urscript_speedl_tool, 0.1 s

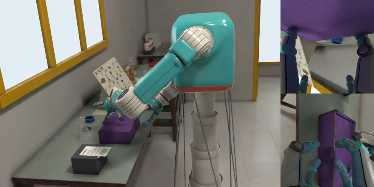R -44 606 1417, -74 63 -23, -54 -36 76, 45, tips 0 -29 123, 29 0 123, 0 29 123, -29 0 123. L -218 572 1513, -38 57 73, -28 68 -68, 126, tips 0 72 123, 77 0 122, 0 -73 123, -73 0 123. Base. Camera 685, -3 31 95, 100 8 0

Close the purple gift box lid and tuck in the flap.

speedl(in_tool([0.000, 0.000, 0.000, 0.00, 0.00, 0.00]), a=5) # right
rq_move(164) # right
set_thumb([0.000, 0.000, 0.000]) # right
set_index([0.000, 0.000, 0.000]) # right
set_middle([0.000, 0.000, 0.000]) # right
set_ring([0.000, 0.000, 0.000]) # right
speedl(in_tool([0.010, -0.001, -0.002, 0.06, -0.19, 0.12]), a=5) # left
rq_move(0) # left
set_thumb([0.000, 0.000, 0.000]) # left
set_index([0.000, 0.000, 0.000]) # left
set_middle([0.000, 0.000, 0.000]) # left
set_ring([0.000, 0.000, 0.000]) # left
set_base([0.000, 0.000, 0.00])
